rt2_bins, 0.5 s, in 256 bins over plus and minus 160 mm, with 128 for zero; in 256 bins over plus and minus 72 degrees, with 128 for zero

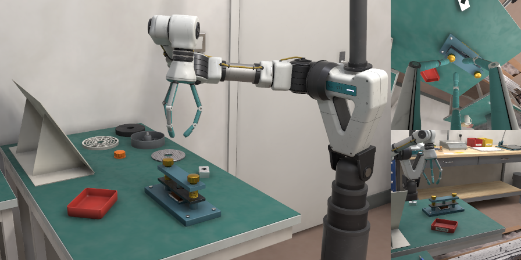R 635 -141 191, 16 7 -98, -4 100 6, 40, tips 0 -26 199, 23 13 200, -22 13 200. Camera 1344 970 607, -55 -78 -30, -82 57 -1

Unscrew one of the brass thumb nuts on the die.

0 134 129 111 124 139 127 197 128 128 128 128 128 128 128 128 128
